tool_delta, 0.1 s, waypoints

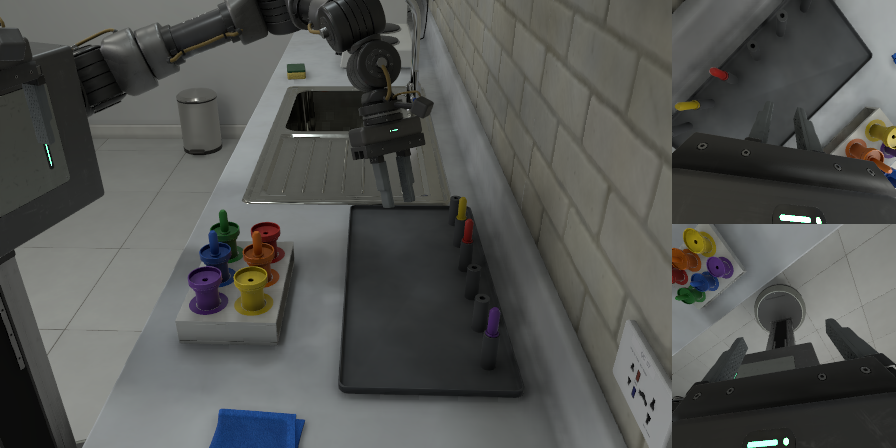R -388 264 650, 0 100 0, -40 0 -92, 110. L 92 444 872, 19 92 -34, -86 -1 -50, 30. Base. Camera 606, -1 49 87, 100 2 0

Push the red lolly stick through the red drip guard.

R500500500500500500500 L527397524502499500500 B500500500
